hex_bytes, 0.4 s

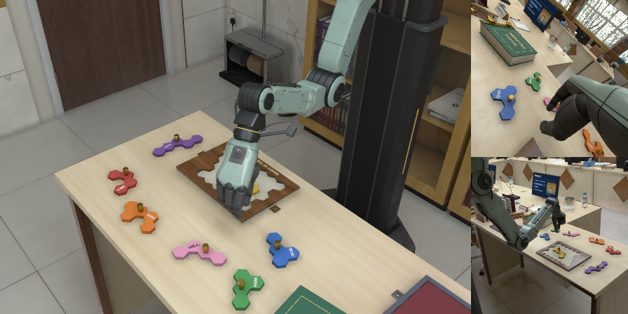R 8 844 913, 0 100 1, -41 1 -91, 13, tips 19 34 148, 21 80 150, 8 52 89, -14 49 80. Camera 940, -1 60 80, 100 1 0

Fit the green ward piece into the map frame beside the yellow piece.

9FAC7084D809804BCDE2D800800800800800800800800800800800800
